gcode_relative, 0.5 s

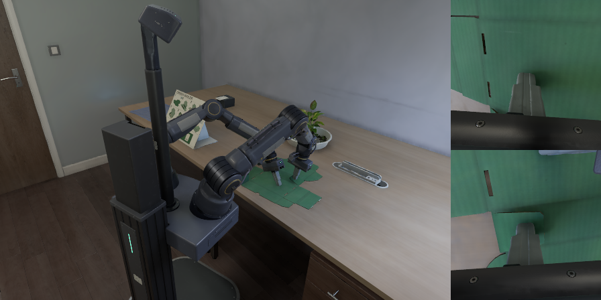R 588 -278 29, 2 15 -99, 15 98 15, 0. L 505 -227 15, -11 -47 -88, 21 85 -48, 0. Base. Camera -651 -725 848, 72 52 -46, 58 -81 0

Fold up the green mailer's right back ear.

T1 G91 G1 X-0.7 Y7.9 Z11.4 A2.3 B-0.4 C0.0 S0.0
T2 G91 G1 X0.0 Y-0.2 Z-0.2
